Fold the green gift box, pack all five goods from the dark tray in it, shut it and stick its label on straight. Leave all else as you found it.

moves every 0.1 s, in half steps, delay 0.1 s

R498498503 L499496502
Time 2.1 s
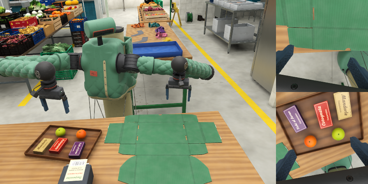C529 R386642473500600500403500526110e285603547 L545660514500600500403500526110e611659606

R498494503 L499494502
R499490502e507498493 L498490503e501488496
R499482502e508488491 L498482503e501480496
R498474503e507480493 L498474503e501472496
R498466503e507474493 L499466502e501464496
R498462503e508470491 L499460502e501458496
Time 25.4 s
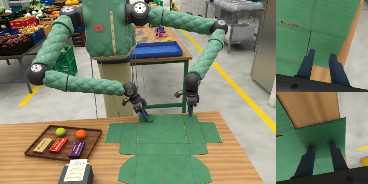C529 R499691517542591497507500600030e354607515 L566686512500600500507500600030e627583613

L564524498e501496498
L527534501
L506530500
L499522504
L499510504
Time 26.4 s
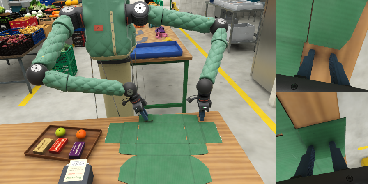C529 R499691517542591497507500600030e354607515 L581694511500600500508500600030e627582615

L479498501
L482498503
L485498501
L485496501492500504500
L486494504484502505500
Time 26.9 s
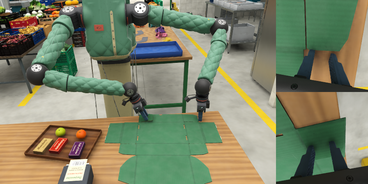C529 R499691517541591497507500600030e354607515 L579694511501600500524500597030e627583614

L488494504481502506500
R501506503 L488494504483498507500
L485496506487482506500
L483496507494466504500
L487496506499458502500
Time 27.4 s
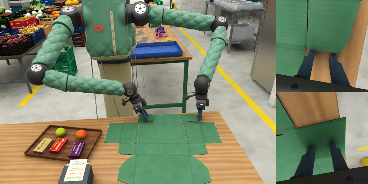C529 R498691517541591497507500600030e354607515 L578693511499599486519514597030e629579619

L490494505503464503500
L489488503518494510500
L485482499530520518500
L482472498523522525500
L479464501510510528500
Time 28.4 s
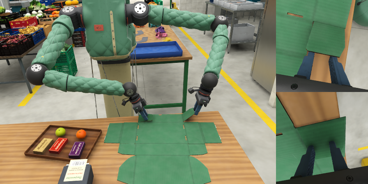C529 R498691517541591497507500600030e354607515 L570682512469595503508500600030e629578618

L432480507501500517500
L439490507
L448498506
L446508505
L441520506e487530468
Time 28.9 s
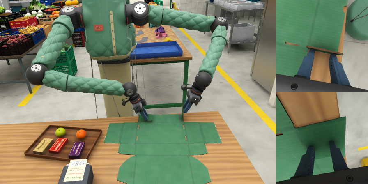C529 R498691517541591497507500600030e354607515 L554679513458591503507500600030e628581617

L448532506
L456540505
L472540503
L482536504
L489526503
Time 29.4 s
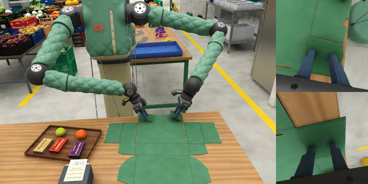C529 R499691517541591497507500600030e354607515 L542688514458591503507500600030e626588611

L493514502
L496508501
hold
hold
R489480503 L508476501
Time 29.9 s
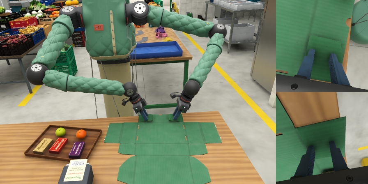C529 R499691517541591497507500600030e354607515 L541691514458591503507500600030e625590610

R473454506501502498500 L523448499
R451444507 L551438498
R435452506500500500500 L565448494
R434468478500500506500e458458494 L540466463498502493500
R439482448500500513500 L501484427499502485500e478538434
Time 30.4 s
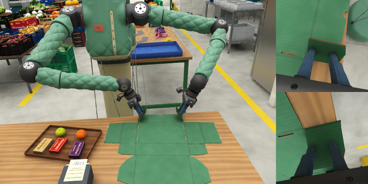C529 R491683517542591497508500600030e344602515 L549682513458591503507500600030e628582615

R443492422503500518500 L481492405500500481500
R448500414504500520500 L479492405499500479500
R450498410501500521500 L476492406499500479500
R450494414499500521500 L475490410498500480500
R450496416501500521500 L474490413496500480500
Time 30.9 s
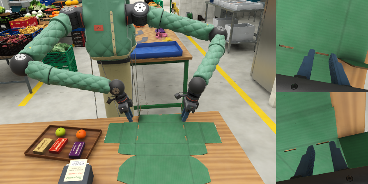C529 R475681497527596498508500600030e340590512 L549679490473596503508499600030e620592597

R447496413501500521500 L469494414496500480500e444532402
R448500414501500521500 L467498415498500480500
R449504412499500521500e533482488 L461502413499500479500
R450512414500500519500e540490488 L457514419497500478500
R454520422501500517500 L457524427496500480500
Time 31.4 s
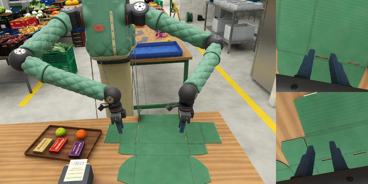C529 R462681474508600500508500600030e343582510 L541679466491600502508499600030e607599574

R464528438501500511500 L463538446
R475534456 L473548466
R485534476 L484548484
R492532491 L492540493
R498528499 L498532499
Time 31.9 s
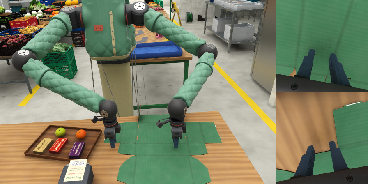C529 R453689458500600501508499600030e347584509 L532690452500600501508499600030e594607560

R499522502 L497526501
R499512502 L497514501
R497504501
hold
hold
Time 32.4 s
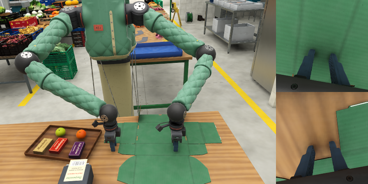C529 R453694458500600500508500600030e349588510 L532694452500600500508500600030e592609559

R502500501500520500500
R508498503500536500500
R514498502500526500500
R516498501500510500500
R516498501
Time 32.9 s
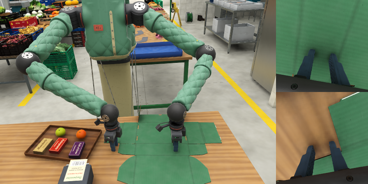C529 R455694458500600500524500597030e350589509 L532694452500600500508500600030e592609559

R510498501501500498500
R506498502508500496500
R504496501515500494500 L497514503
R504494501519500494500 L497514503500500500500
R504494499519496494500
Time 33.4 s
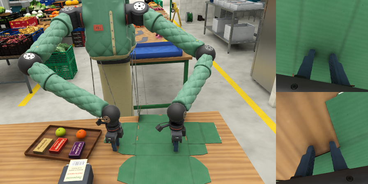C529 R456694458501600506525494597030e352590509 L532694452500600500508500600030e592609559

R507496498512480496500
R509498499503464497500
R506496500501458498500
R504494499497464497500
R504490501482492492500
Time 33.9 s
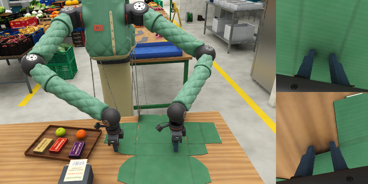C529 R457693457499599515503485599030e356591509 L532694451500600500508500600030e592609559

R507482504470520484500
R511470506476522475500
R516460503490508472500
R525458500496500467500
R536458499499500466500
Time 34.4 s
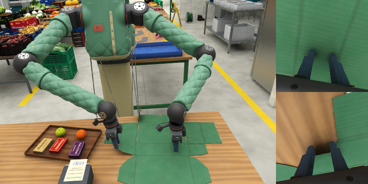C529 R458688457514599499508500600030e345589511 L532694451500600500508500600030e592609559

R547462499497500470500e494520506
R555468499498500474500
R564474498499500479500
R566482497497500482500
R558488498
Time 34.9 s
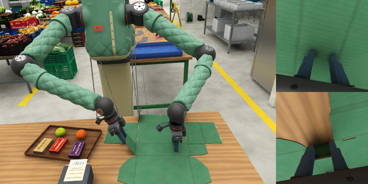C529 R472680456538592498507500600030e342593512 L532694451500600500508500600030e592609559

R549496499
R551508498
R552522496
R551534500
R540540499 L496510505
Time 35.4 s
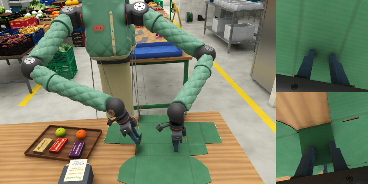C529 R487681455542591497507500600030e354597511 L532694451500600500508500600030e592609559

R525540500 L496494505
R515536501 L501474504
R506524502 L531456502e509480499
R503512503 L564448498e519470506
L589464498
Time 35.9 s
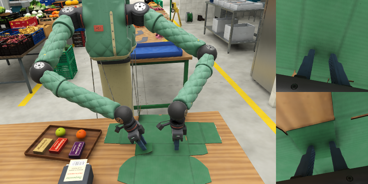C529 R494691454542591497507500600030e363602512 L535690451500600500508500600030e595606560

R501506504 L602484496
L606498493
L604500492
L601504493
R499506504 L594510495
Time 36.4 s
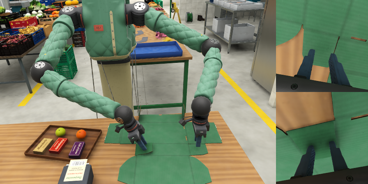C529 R494691454542591497507500600030e363602512 L562686449500600500508500600030e602601567

L562524497e489508490
L530534499e482514484
L506532500
L499522502
L497510503
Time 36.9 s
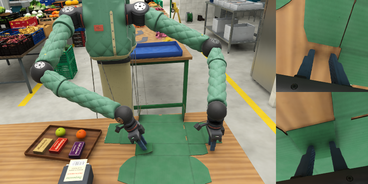C529 R494691454542591497507500600030e363603512 L576693448500600500508500600030e602602568

hold
hold
L495498503500480500500
L491498503500464500500
L484498503500472500500
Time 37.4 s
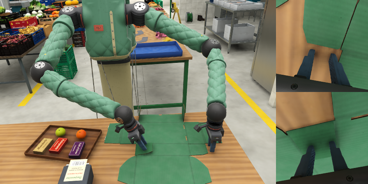C529 R494691454542591497507500600030e363603512 L576694448500600500507500600030e602603568

L480498504
L480498502500498500500
L485498501502500501500
L485496501508500503500
L485494501516500503500
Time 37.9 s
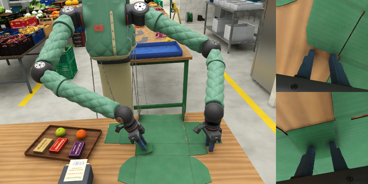C529 R494691454541591497507500600030e363602512 L574694449501600501490500599030e602603568

L485494501520500504500
L485494499520504504500
L484496499513520504500
L482496498505536504500
L485496499501542503500
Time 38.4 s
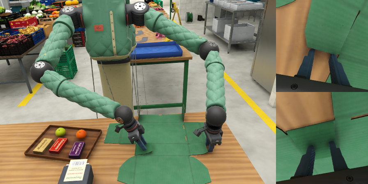C529 R494691454541591497507500600030e363602512 L573693449501599515496485599030e597604561

L490494499497536503500e487498483
L489488501484508511500
L486480504474480523500
L483472507480480527500
L479462506493492529500
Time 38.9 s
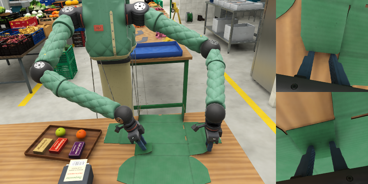C529 R493691454541591497507500600030e363602512 L572692448496600505511496599030e601602566

L468458502500500532500
L459460503502500532500
L451464503503500530500
L446468505502500526500
L437474507501500521500
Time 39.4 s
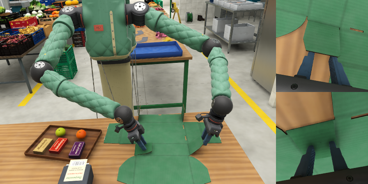C529 R493691454541591497507500600030e363602512 L564682449469595502507500600030e604603570

L432480507501500517500
L439488507e482512479
L446496505e480510479
L446506505e476518477
L443520507e472524476
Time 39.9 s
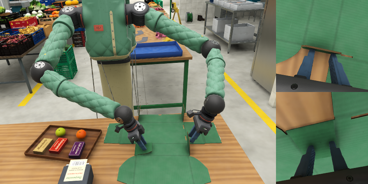C529 R494691454541591497507500600030e363602512 L549679450458591503507500600030e602605570

L448534506e470528475
L458540505
L469542505
L480534504
L491524503
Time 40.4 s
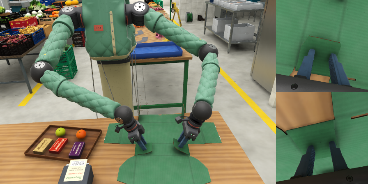C529 R494691454542591497507500600030e363602512 L537687451458591503507500600030e598610568

L495516503
hold
hold
R491476503 L508482503
R473448504 L520458502
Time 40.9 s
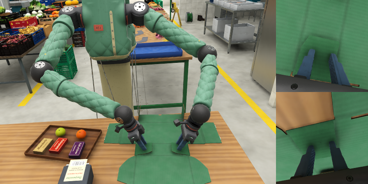C529 R494691454542591496507501600030e363602512 L536691451458591503507500600030e597612567

R444436505 L540444500
R424444508501500498503 L554448503500500500507
R436456508e454482504 L561458514501500498500e513478504
R465464505500494500507 L558468528499500496519
R483470507499468508500 L549480544498500493500
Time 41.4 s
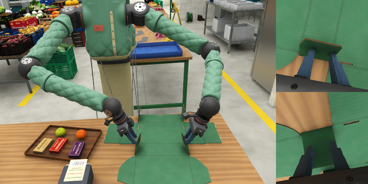C529 R481679455542591497508500600033e347595512 L547681452459591503507500600031e603606571

R483474507500440513504 L536490558499500489512
R485470508503426511500 L515494568499500489500
R485466508505424510503 L493498573499500489512
R492466506506426506500 L467502569499500489500
R499466504508426501504 L449500559499500489512
